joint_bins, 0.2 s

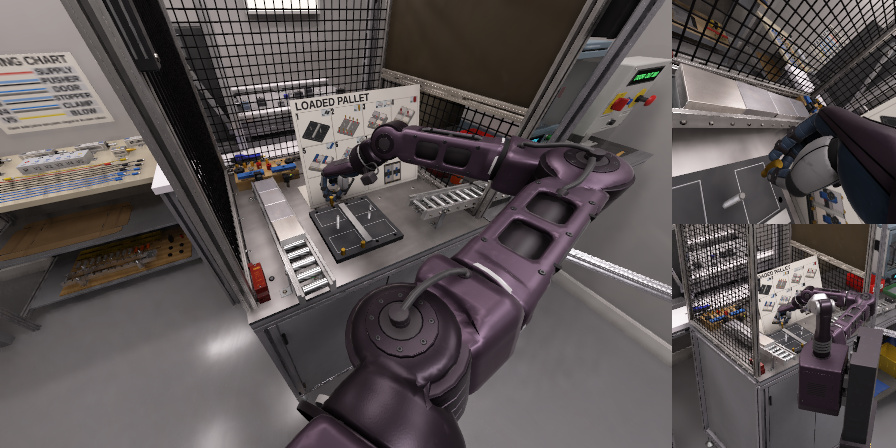R joints 71 120 -72 115 108 -43 -12, 326 -467 116, 14 1 -99, 99 9 14, 4, tips 12 29 104, 20 47 106, 5 45 105, -9 36 47, -18 35 43. Torso joints 624. Base. Head -60 43. Camera 90 -77 450, 36 -63 -68, -87 -50 0

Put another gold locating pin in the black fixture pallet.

128 128 128 127 129 127 127 0 128 128 128 128 128 128 128 128 128 128 128 128 128 128 128 128 93 141 114 128 128
